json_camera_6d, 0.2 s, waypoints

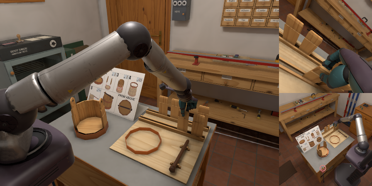R 230 104 940, 3 89 46, 53 -40 75, 4, tips 15 37 124, 23 56 125, 6 56 125, -10 41 64, -21 39 58. Base. Camera 669, -3 -89 -46
{"arm": {"position": [0.230, 0.104, 0.940], "rotation": [-0.846, -0.217, 0.487, 0.532, -0.402, 0.745], "gripper": 0.004, "thumb": [0.015, 0.037, 0.124], "index": [0.023, 0.056, 0.125], "middle": [0.006, 0.056, 0.125], "ring": [-0.010, 0.041, 0.064], "little": [-0.021, 0.039, 0.058]}, "base": [0.000, 0.000, 0.000]}

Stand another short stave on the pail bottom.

{"arm": {"position": [0.228, 0.085, 0.931], "rotation": [-0.850, -0.214, 0.481, 0.525, -0.403, 0.750], "gripper": 0.000, "thumb": [0.017, 0.054, 0.117], "index": [0.022, 0.047, 0.122], "middle": [0.006, 0.046, 0.120], "ring": [-0.010, 0.041, 0.061], "little": [-0.020, 0.039, 0.056]}, "base": [0.000, 0.000, 0.000]}
